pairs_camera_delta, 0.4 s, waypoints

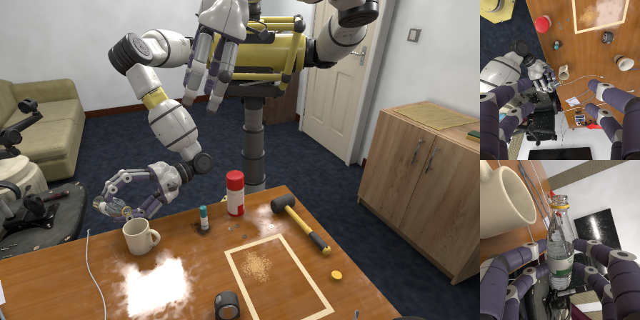R -423 152 929, -79 40 -46, -26 -90 -34, 49, tips 29 -37 234, 29 38 234, -29 38 234, -29 -37 234. L -102 -173 704, -35 82 44, 15 52 -84, 120, tips 29 72 235, 29 -73 235, -29 -72 234, -29 73 235. Camera 721, -1 -85 -53

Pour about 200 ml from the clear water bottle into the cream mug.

R: position x=-1 y=-3 z=+0 rotation rx=+3.8 ry=-3.1 rz=+4.8 grip=-15 thumb thumb_x=+0 thumb_y=+16 thumb_z=-5 index index_x=+0 index_y=-22 index_z=-7 middle middle_x=+0 middle_y=-20 middle_z=-6 ring ring_x=+0 ring_y=+20 ring_z=-6 | L: position x=+0 y=-1 z=+0 rotation rx=+0.0 ry=-0.1 rz=+0.1 grip=+1 thumb thumb_x=+0 thumb_y=+0 thumb_z=+0 index index_x=+0 index_y=+0 index_z=+0 ring ring_x=+0 ring_y=+0 ring_z=+0
